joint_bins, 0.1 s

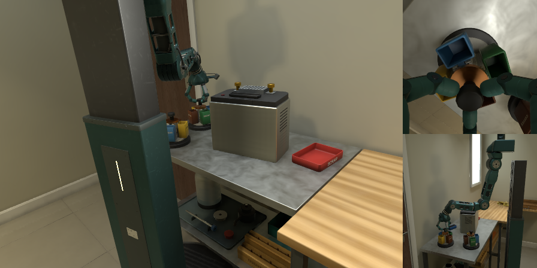R joints -20 8 92 -11 -62 -163, 474 127 125, 0 0 -100, -100 -8 0, 29, tips 0 -23 136, 20 11 136, -20 12 137. Torso joints 841. Base. Camera -628 -611 470, 77 52 -36, 53 -84 -9

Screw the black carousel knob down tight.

122 133 121 103 111 174 22 128 128 128 128 128 128 129 127 127 128 128 128 128
